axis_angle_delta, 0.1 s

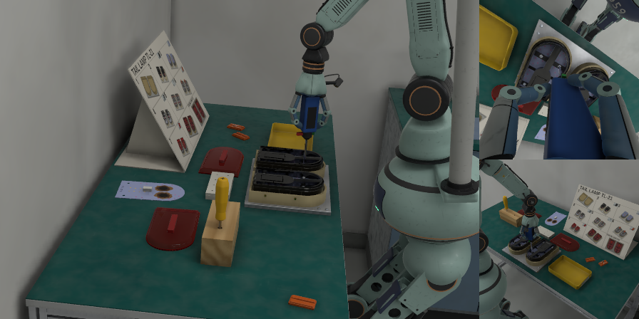R 281 -69 181, 1 5 -100, -2 100 5, 36, tips 0 -20 142, 31 6 145, -19 19 144. Base. Camera 321 1789 871, 7 -91 -40, -99 -10 6

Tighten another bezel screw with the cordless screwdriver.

position: -0.2 0.0 0.0; rotation: -0.25 0.54 -0.80 1.1; gripper: 2.1; thumb: 0.0 2.3 -1.4; index: -4.5 -1.3 -2.8; middle: 3.2 -3.0 -2.8
base: 0.0 0.0 0.0
